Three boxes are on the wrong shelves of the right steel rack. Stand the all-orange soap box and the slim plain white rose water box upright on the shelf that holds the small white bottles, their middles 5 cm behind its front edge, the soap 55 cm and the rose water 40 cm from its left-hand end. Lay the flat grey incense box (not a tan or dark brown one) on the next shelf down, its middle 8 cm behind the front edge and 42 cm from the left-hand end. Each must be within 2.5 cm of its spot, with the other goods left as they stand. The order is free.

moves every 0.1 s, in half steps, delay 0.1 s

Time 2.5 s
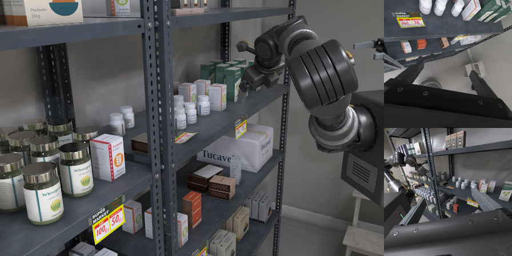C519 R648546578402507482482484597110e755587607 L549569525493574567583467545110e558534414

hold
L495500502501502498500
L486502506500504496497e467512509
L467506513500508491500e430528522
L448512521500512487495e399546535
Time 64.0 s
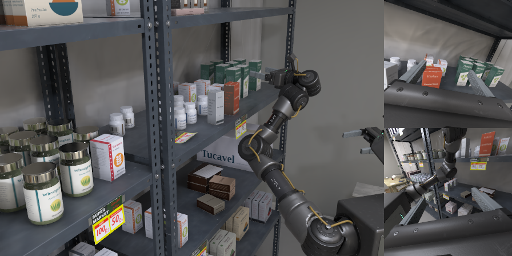C519 R648631578402507482481484597110e755671607 L567569619428491568569500573101e557631564

hold
hold
hold
hold
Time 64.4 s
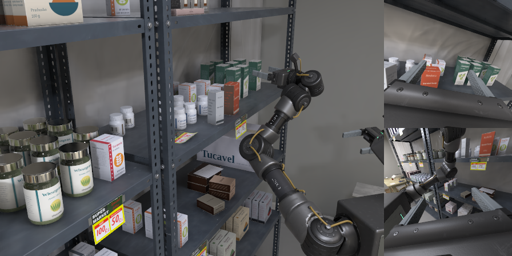C519 R648631578402507482481484597110e755671607 L569569619429490569570500572101e558631564

hold
hold
hold
hold
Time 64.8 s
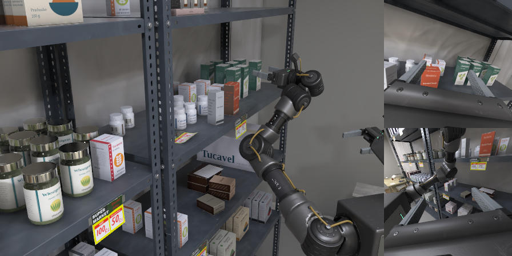C519 R648631578402507482481484597110e755671607 L569569619429490569570500572101e558631564

hold
hold
hold
hold
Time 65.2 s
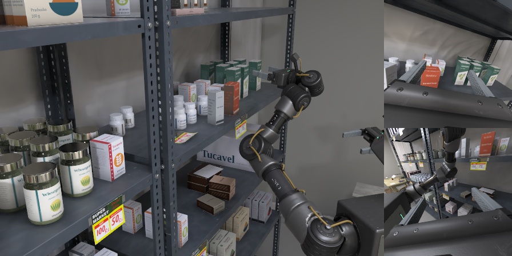C519 R648631578402507482481484597110e755671607 L569569619429490569570500572101e558631564

done
